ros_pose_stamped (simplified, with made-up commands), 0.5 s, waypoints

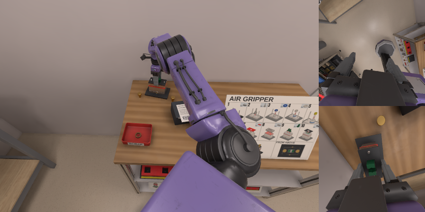R 550 -583 105, 0 0 -100, -42 91 0, 53. L 403 427 509, 0 0 -100, 0 -100 0, 94. Base. Head -50 49. Camera 99 -59 670, 42 -50 -76, -77 -64 0
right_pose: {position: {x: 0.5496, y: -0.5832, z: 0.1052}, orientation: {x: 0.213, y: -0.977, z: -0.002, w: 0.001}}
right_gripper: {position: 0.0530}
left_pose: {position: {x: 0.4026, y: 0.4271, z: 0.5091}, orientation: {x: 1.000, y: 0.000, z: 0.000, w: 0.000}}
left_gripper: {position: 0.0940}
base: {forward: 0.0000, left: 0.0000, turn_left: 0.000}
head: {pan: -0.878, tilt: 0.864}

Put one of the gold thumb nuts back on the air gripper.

right_pose: {position: {x: 0.5497, y: -0.5833, z: 0.1031}, orientation: {x: 0.215, y: -0.977, z: 0.001, w: 0.002}}
right_gripper: {position: 0.0680}
left_pose: {position: {x: 0.4030, y: 0.4271, z: 0.5090}, orientation: {x: 1.000, y: 0.000, z: 0.000, w: 0.000}}
base: {forward: 0.0004, left: 0.0000, turn_left: 0.000}
head: {pan: -0.875, tilt: 0.864}
